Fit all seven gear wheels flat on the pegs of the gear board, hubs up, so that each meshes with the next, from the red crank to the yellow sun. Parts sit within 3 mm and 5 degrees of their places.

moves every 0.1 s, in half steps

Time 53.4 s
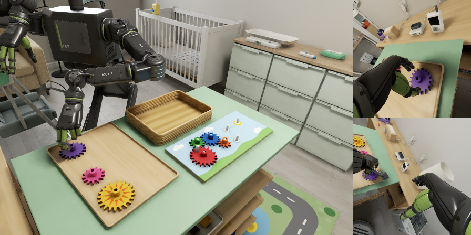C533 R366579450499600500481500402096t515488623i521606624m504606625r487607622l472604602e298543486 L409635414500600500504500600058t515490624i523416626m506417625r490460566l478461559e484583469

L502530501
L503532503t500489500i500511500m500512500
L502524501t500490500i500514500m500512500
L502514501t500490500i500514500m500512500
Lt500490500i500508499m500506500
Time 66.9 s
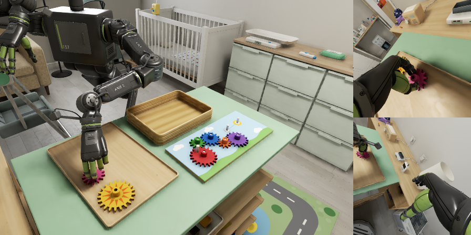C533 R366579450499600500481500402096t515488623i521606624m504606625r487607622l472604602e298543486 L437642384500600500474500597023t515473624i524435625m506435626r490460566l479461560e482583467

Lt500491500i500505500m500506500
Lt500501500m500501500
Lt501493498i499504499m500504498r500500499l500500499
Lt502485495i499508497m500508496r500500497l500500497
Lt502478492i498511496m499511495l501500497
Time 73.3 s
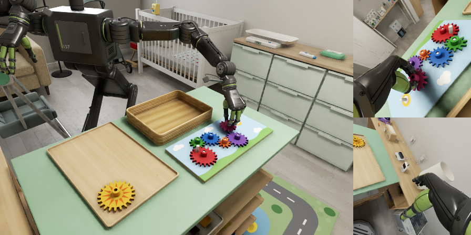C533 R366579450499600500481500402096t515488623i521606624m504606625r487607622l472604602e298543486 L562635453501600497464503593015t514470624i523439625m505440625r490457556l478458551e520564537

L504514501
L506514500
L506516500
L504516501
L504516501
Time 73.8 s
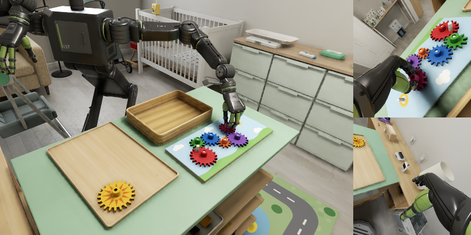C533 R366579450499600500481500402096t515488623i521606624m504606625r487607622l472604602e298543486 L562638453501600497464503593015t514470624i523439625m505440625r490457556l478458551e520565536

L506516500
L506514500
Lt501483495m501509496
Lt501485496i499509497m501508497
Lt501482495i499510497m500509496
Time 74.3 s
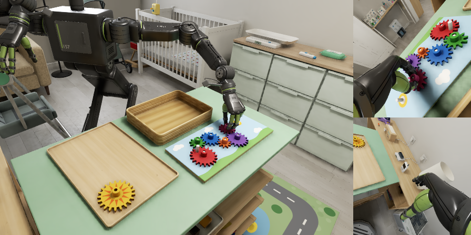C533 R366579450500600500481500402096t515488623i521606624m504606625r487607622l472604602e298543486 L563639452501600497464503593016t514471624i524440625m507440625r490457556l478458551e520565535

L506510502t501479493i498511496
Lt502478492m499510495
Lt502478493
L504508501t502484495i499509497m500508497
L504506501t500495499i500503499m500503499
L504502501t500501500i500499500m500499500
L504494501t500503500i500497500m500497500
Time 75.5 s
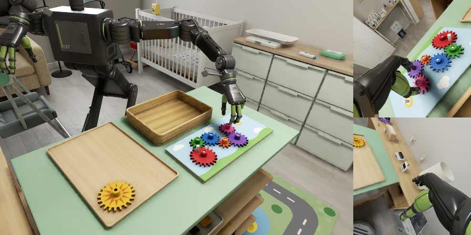C533 R366579450499600500481500402096t515488623i521606624m504606625r487607622l472604602e298543486 L559626450501600497464503593058t514490624i524417625m506416625r490459561l478460555e520562538

L443470447r500500504l501502503
L429492435502500501500r500500502l501501503
L421502429r500500502
L423504430r500500502
L423504430500502500500l500500501
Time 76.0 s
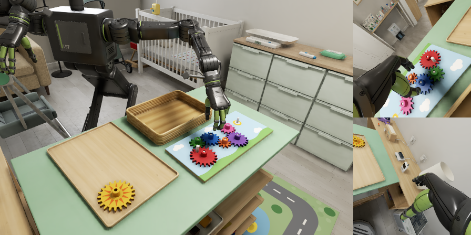C533 R366579450499600500481500402096t515488623i521606624m504606625r487607622l472604602e298543486 L538623432501600498465502594059t515490624i524417626m506416625r490459565l479461558e520560530

L423502430r500501501l500500501
L423502430r500501501
L422502432
L422502432502500501500
L423500430
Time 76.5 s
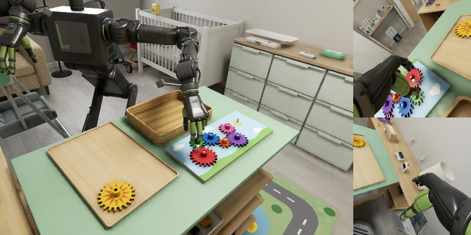C533 R366579450499600500481500402096t515488623i521606624m504606625r487607622l472604602e298543486 L515623412500600499465501594059t515490624i524417626m506416625r490460566l478461559e518566513

L423502430
L422502432500502500500e472514425
L422500432
L422500432
L422504432
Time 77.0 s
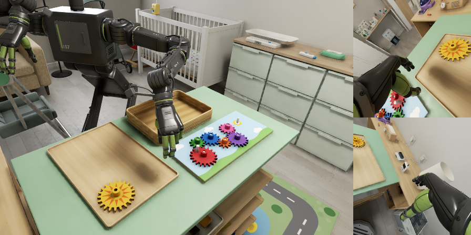C533 R366579450499600500481500402096t515488623i521606624m504606625r487607622l472604602e298543486 L493623393500600499466501594059t515490624i524417626m506416625r490460566l478461559e509571492

L422502432
L420500430502502501500
L420500430
L422504432
L425508434e414496431
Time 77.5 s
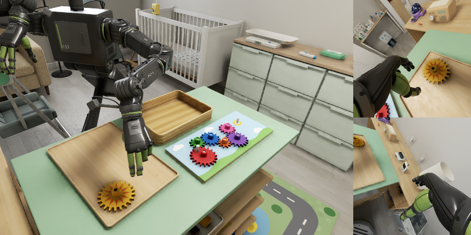C533 R366579450499600500481500402096t515488623i521606624m504606625r487607622l472604602e298543486 L470624373500600500467500594059t515490624i524417626m506416625r490460566l478461559e490574471

L434524442
L447540454
L470550474
L489546488
L501534498
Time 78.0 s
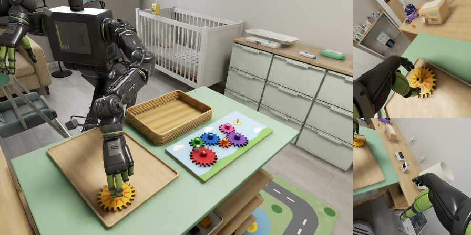C533 R366579450499600500481500402096t515488623i521606624m504606625r487607622l472604602e298543486 L460634365500600500467500594059t515490624i524417626m506416625r490460566l478461559e474578462

L503518500
L503508500
hold
hold
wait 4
L502498501
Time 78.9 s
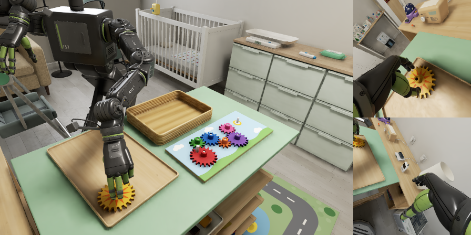C533 R366579450499600500481500402096t515488623i521606624m504606625r487607622l472604602e298543486 L460636365500600500467500594059t515490624i524417626m506416625r490460566l478461559e474579462

hold
hold
hold
L504518501t500488500i500512500m500512500
L504534501
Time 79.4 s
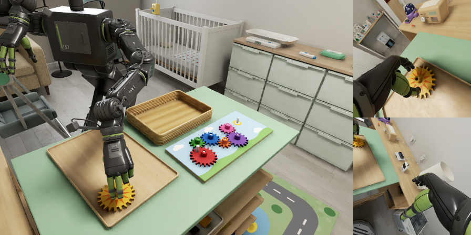C533 R366579450500600500481500402096t515488623i521606624m504606625r487607622l472604602e298543486 L460636365500600500467500594055t515488624i524419626m506419626r490460566l478461559e474579462

L503534503t500488500i500512500m500512500
L502524501t500490500i500513500m500513500
L502514501t500490500i500512500m500512500
Lt500490500i500507500m500506500
Lt500500499i500503499m500502499
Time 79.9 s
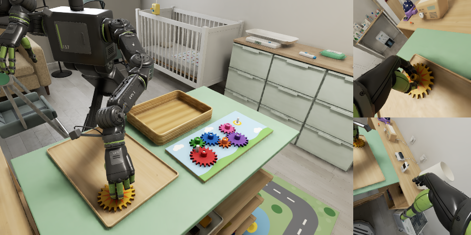C533 R366579450499600500481500402096t515488623i521606624m504606625r487607622l472604602e298543486 L460642365500600500467500594019t515472625i524437626m506438626r490460566l478461559e473582462

Lt501493498i499506498m500504498r500500499l501499499
Lt502485494i498510496m500508496r500500497l501499498
Lt503478493i498511496m500510496l501500497
Lr500500497l501500497
Li498512496m499510496r500500497
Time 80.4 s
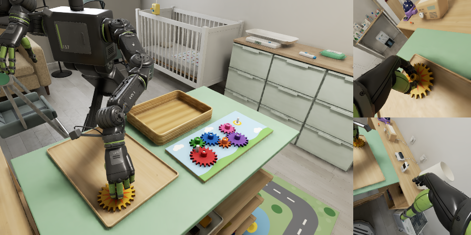C533 R366579450499600500481500402096t515488623i521606624m504606625r487607622l472604602e298543486 L460642365500600500467500594016t515470624i524439625m507440624r490460563l479461556e473582462

Lr500500497l500500498
L501490498r500500497l500500498
L503476500m500509496l500500498
L502456501r500499497l500499498
L503438503
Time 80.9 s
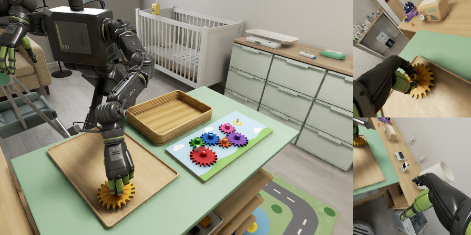C533 R366579450499600500481500402096t515488623i521606624m504606625r487607622l472604602e298543486 L460637365500600500467500594015t515470624i523439625m506441624r490460559l479460553e474580462

L512420508502496501500
L522414517502494501500t502479493r500499498l500499499e524454505
L545440539500492500500
L569472560500492500500
L584494571500492500500r499499499l500499499
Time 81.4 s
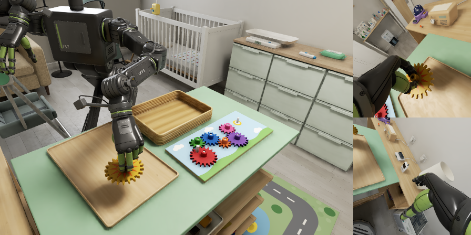C533 R366579450500600500481500402096t515488623i521606624m504606625r487607622l472604602e298543486 L469620373500600500462500592015t515470624i523440625m506440624r490458557l478459552e487572469

L586500572500492500500
L584502571502492501500
L583502569502492501500
L583502572502492501500
L583502572500490500500
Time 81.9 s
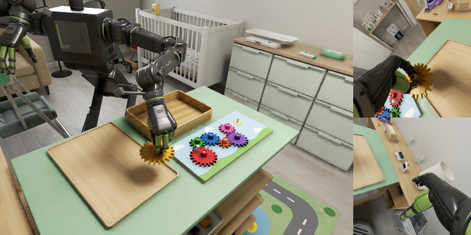C533 R366579450500600500481500402096t515488623i521606624m504606625r487607622l472604602e298543486 L492619393500600500455500589015t515470624i523440625m506440624r489458556l478458551e506571488

L584502571500490500500
L584502571502492501500
L583502572502492501500
L583502572500492500500
L583502572500492500500
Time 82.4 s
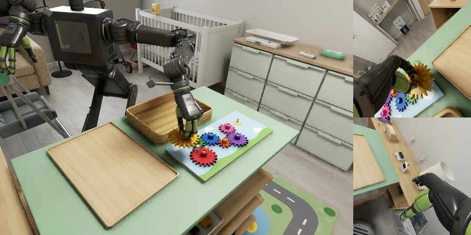C533 R366579450500600500481500402096t515488623i521606624m504606625r487607622l472604602e298543486 L515619412500600500447500585015t515470624i523440625m506440624r489458556l478458551e517567509

L584502571502492501500
L583502569502492501500e514484566
L583502569500492500500e512488566
L583502572500492500500
L583502572500492500500
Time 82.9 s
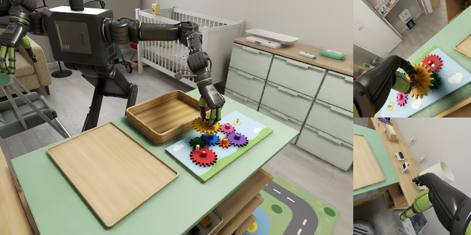C533 R366579450500600500481500402096t515488623i521606624m504606625r487607622l472604602e298543486 L537619432500600500440500580015t515470624i523440625m506440624r489458556l478458551e520562527

L583504572500492500500
L584504571500490500500
L584504571500490500500
L584502571502492501500
L586502572502492501500e496500541
